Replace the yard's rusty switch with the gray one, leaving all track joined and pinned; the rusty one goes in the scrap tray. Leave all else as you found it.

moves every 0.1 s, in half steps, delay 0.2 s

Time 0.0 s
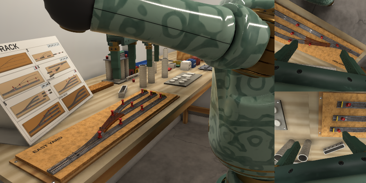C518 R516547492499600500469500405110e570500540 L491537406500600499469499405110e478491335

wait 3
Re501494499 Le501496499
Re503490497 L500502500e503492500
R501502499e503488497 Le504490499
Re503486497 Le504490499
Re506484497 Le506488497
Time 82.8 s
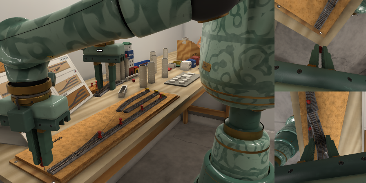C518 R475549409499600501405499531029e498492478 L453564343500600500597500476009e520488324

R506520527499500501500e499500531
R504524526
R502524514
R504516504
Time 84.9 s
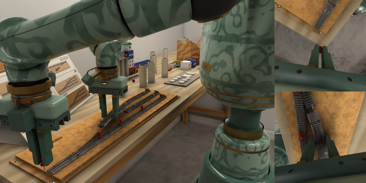C518 R476573413498600500405498530029e502502478 L453564343500600500597500476009e520488324

R501510501
R503508500
R501508499
R500508500
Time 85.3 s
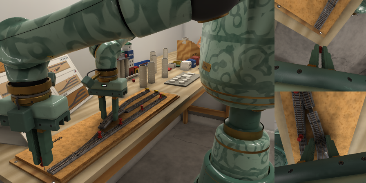C518 R475575413498600500404498530029e503503478 L453564343500600500597500476009e520488324

R500508500
R500508500
R500508500
R500498500
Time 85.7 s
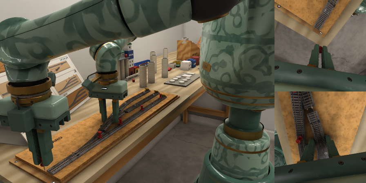C518 R475577413498600500404498530029e503503477 L453564343500600500597500476009e520488324

hold
hold
hold
hold
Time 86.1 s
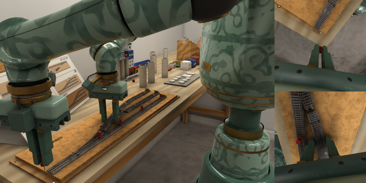C518 R475577413498600500404498529029e503503477 L453564343500600500597500476009e520488324

R501500501
hold
R500500497
R500500494
R500500492
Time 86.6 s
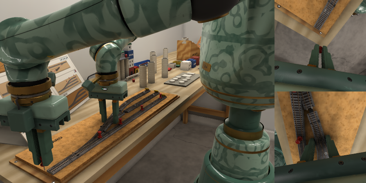C518 R475577413498600500404498530029e503503477 L453564343500600500597500476009e520488324

R499500493
R499500493
R500500492
R500500494
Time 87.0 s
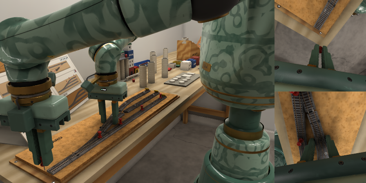C518 R475577411498600500404498530029e504503476 L453564343500600500597500476009e520488324

hold
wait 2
R500500500499500499510
R500500500499500499505
hold
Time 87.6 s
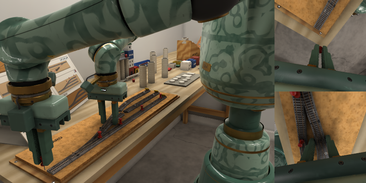C518 R475577411498600501404498530029e504503474 L453564343500600500597500476009e520488324

hold
R501496501 L503496503
R503470500 L505482517
R504444504 L511468536
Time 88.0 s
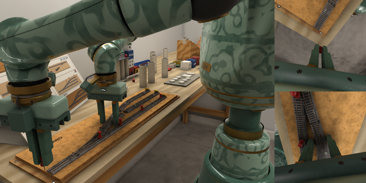C518 R475577410499600500404499530034e504503475 L453564343500600500597500476009e520488324

R511436527 L520468560
R519440553 L527480581
R529458576500500500500 L527488592
R535480592 L528494593
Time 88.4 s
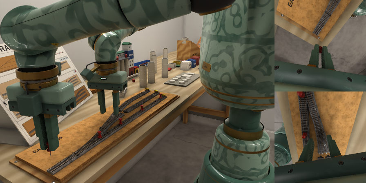C518 R476568413499600500405499530034e501498480 L455559350500600500597500476009e521486322

R538492601 L530498595
R538498604e526498603 L531500596
R539500605501500499500e535498601 L530500595
R539500605 L531500596
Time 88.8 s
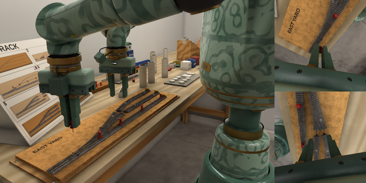C518 R483562432498600499405499530034e502495501 L462557371500600500597500476009e518486327

R539502602 L530498595
R538502598 L531500593
R534504591 L530502592e486516553
R532506582503500500500 L528504591e489518556
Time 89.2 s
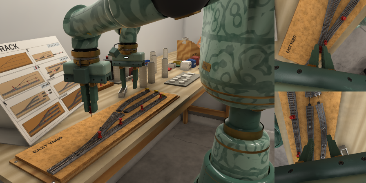C518 R492562454499600499405499530034e511493523 L469557392500600500597500476009e514487336

R525508566 L526510582e492516556
R518508546500500500500 L524516573e496516555
R510506526 L519528559
L515538543
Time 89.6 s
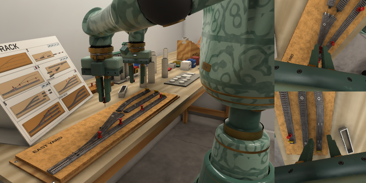C518 R499563472498600500405498530034e522490538 L476559411500600500597500476009e512491349

L509538524
L504534510
L501520501
hold
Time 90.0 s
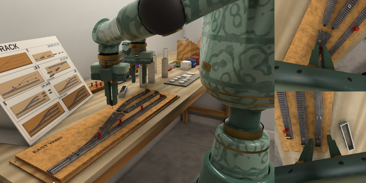C518 R500564475499600500405499530034e525489541 L479566422500600500597500476009e512495358

L500500500
hold
hold
L500504500
L499510499
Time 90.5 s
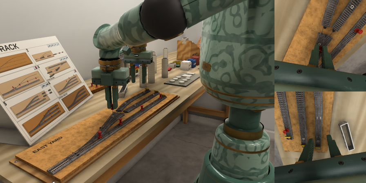C518 R500564475499600500405499530034e525489541 L479569422500600500597500476009e513497359

L499510499
L500506500
L501504501
L501506501
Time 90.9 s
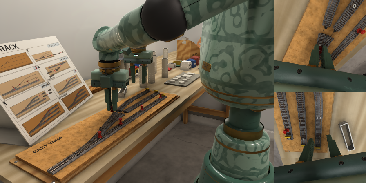C518 R500564475499600500405499530034e525489541 L479571422500600500597500476009e513498360

L500506500
L501506499
hold
hold
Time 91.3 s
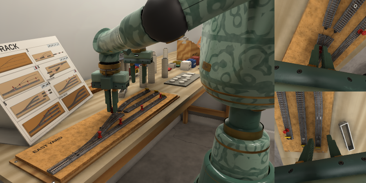C518 R500564475499600500405499530034e525489541 L479572422500600500597500476009e513499360

L500506500
L500512500
L500514500
L500514500
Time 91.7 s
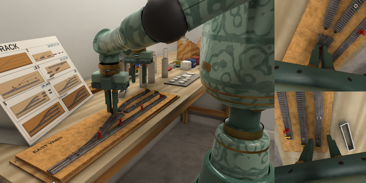C518 R500564475499600500405499530034e525489541 L479572422500600500597500476009e514499360

L501516499
L501520499
L501524499
L501526499
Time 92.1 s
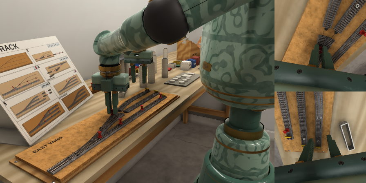C518 R500564475499600500405499530034e525489541 L478574422499600500597501476009e514499361

L503520497
hold
hold
R504502504500508500496 L501510499
R511504512500516500500 L503500500500498497512
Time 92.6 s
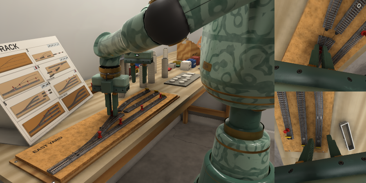C518 R500564475498600500405499530034e525489541 L478575422499600500597501476009e514500361

R518504519500524500500
R520506522500528500500 L500494500500500500500
R522518521500524500500 L500470497
R518530516500520500500 L498450489
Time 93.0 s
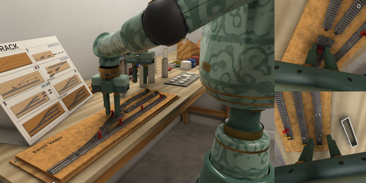C518 R502565478499600500409499540034e527489543 L479575422500600500597500477021e514500361

R508532509500512500500 L489452461
R501530501500504500500 L483462434e500482438
R501518499 L481478414e506488429
L479490406500500500500e512488430
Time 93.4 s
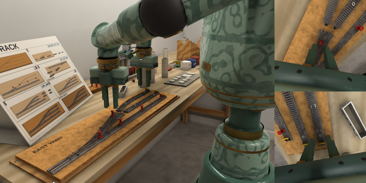C518 R506570481499600500416499554030e531491545 L477567418500600500597500477021e512495356

L479496406
L479498411
L483500428
R500500500 L488500451
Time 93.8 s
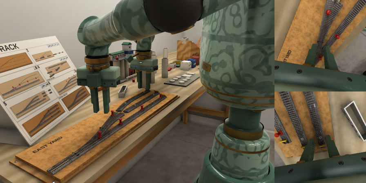C518 R506572481499600500416499554030e531492545 L472563399500600501597501477021e514493341

L494500476
hold
hold
hold
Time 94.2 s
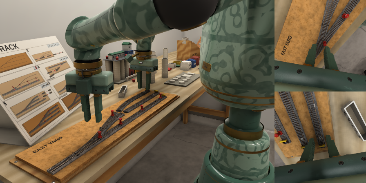C518 R506573481499600500416499554030e531492545 L469564387500600501597500477021e516491334

hold
R500510500
R500520500
R501520499
R500514500
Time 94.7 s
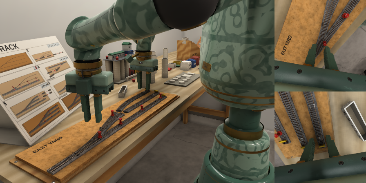C518 R505573481499600500416499554030e531493544 L469564387500600500597500477021e516491334

R500508500
hold
hold
R500500500501500499470
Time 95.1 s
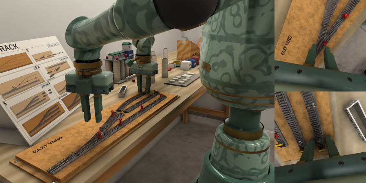C518 R505577481499600500416499554030e531494543 L469564387500600500597500477021e516491334

hold
R500500500500500500500
hold
hold
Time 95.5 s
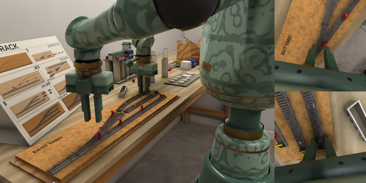C518 R505577481499600501416499554021e531494543 L469564387500600500597500477021e516491334

R499500496
R496500490
R494500487
R492500488
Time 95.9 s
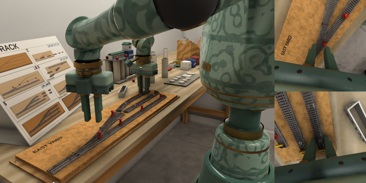C518 R505577481499600500416499554022e531495543 L469564388500600500597500477021e516491334

R496500493
hold
hold
hold
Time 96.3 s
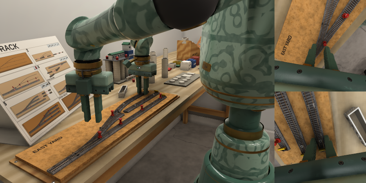C518 R504577479499600501416499554022e529496541 L469564387500600500597500477021e516491334

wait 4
R501500499
R500500494
R496500490
R495500488
R498500491
hold
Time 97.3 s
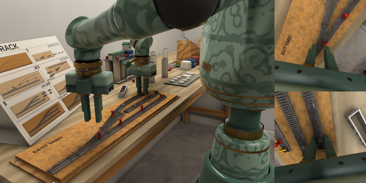C518 R503577477499600501416499554022e528496541 L469564387500600500597500477021e516491334

hold
R500500500500500500510
R500500500500500500509
hold
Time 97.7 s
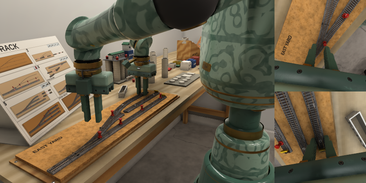C518 R503577476499600500416499554022e527496540 L469564387500600500597500477021e516491334

hold
R500496500
R503476500
R507456499
R523448493 L501498499
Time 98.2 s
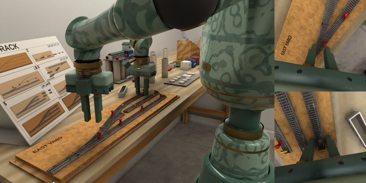C518 R503577476499600500416499554031e527496540 L469564387500600500597500477021e516491334

R540452488
R550484487
R549516485
R533530489
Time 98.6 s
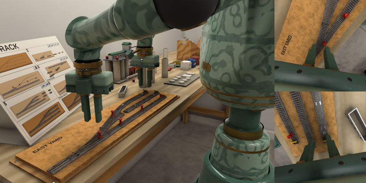C518 R508567475499600500416499554031e528492542 L469564387500600500597500477021e516491334

R514530495
R504520499
hold
hold
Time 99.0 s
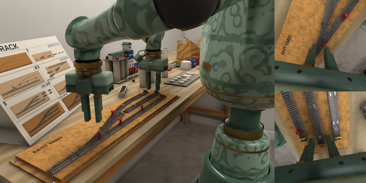C518 R515572473499600500416499554031e529496541 L469564387500600500597500477021e516491334

hold
R501510501
R503520500499500501500
R503518500
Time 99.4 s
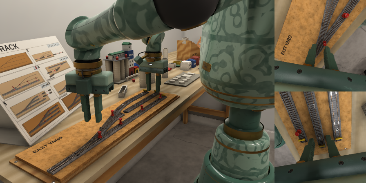C518 R515573473499600500416499554031e529497541 L469564387500600500597500477021e516491334

R500512500
R500508500
hold
R500500500
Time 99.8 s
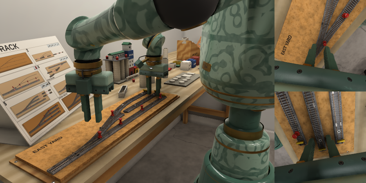C518 R515577473499600500416499554031e529498540 L469564387500600500597500477021e516491334

R500500500500500500470
hold
hold
hold
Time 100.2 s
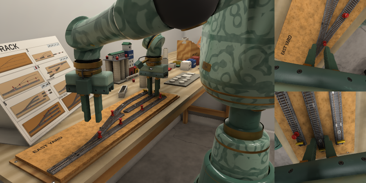C518 R515577473499600500416499554021e529499540 L469564387500600500597500477021e516491334

hold
R497498494
R493498490
R492500488
R493500490
R496498493
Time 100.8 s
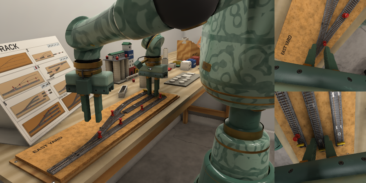C518 R514577471499600500416499554022e529499539 L469564387500600500597500477021e516491334

hold
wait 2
R501500499
R497500494
R495500491
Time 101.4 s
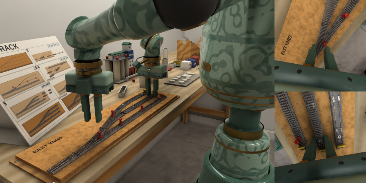C518 R513577470499600500416499554022e527500538 L469564387500600500597500477021e516491334

R495500491
R496500493
hold
hold
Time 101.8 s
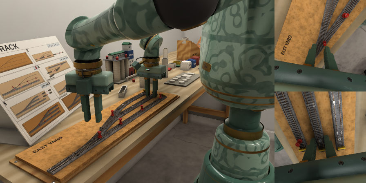C518 R512577469499600500416499554022e526500537 L469564387500600500597500477021e516491334

hold
R500498500500502500510
R501498501500502500509
R501500501500500500500
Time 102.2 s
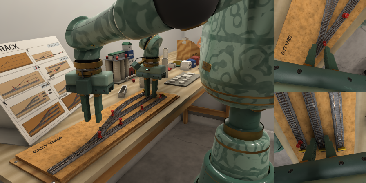C518 R512577468499600500416499554022e526500536 L469564387500600500597500477021e516491334

hold
R500484500
R500456500
R487440509500512500500
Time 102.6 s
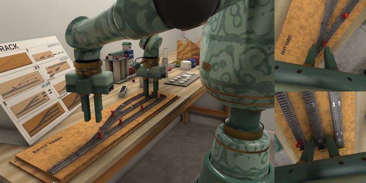C518 R512577468499600500416499554031e526500536 L469564387500600500597500477021e516491334

R462440524500530500500
R439454537500544500500
R424470545500554500500
R418484550500560500490
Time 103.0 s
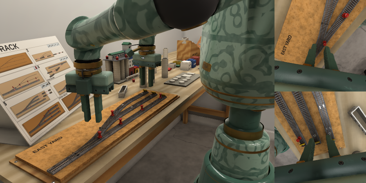C518 R506565472498600500425499566031e526495540 L469563387500600500597500477021e516491334

R413494553500564500500
R411498554500566500500
R411500554500564500500
R411500554500564500500
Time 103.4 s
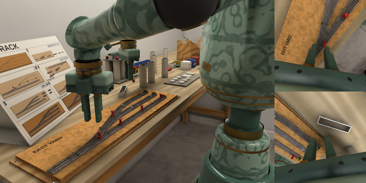C518 R487562483499600500464500593021e528491542 L469564387500600500597500477021e516491334

R413500553501564501500
R414502551501562501500
R419506547501560501500
R426514543501554501500
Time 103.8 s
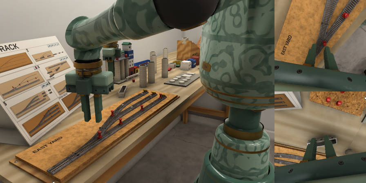C518 R468562496500600500513500599021e525492540 L469564387500600500597500477021e516491334

R437524538501544501500
R455530528501532501500
R475536514503520503500
R490530507
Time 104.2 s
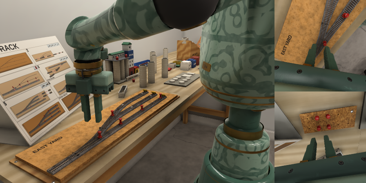C518 R452566506500600500551500586021e518495532 L469564387500600500597500477021e516491334

R497514503501502501500
hold
hold
hold
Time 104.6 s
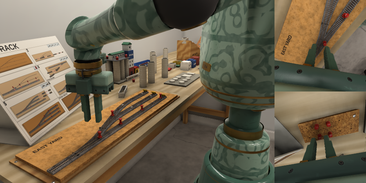C518 R450570507499600501555500584021e517497530 L469564387500600500597500477021e516491334

hold
R499512499
R499524499500498500500
R499524499
R500518500
R500510500
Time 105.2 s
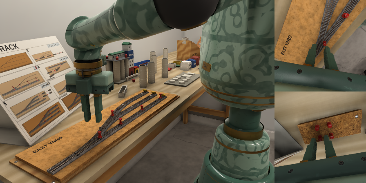C518 R450573506499600501554500584021e517499528 L469564387500600500597500477021e516491334

R501502501500500500480
hold
hold
hold
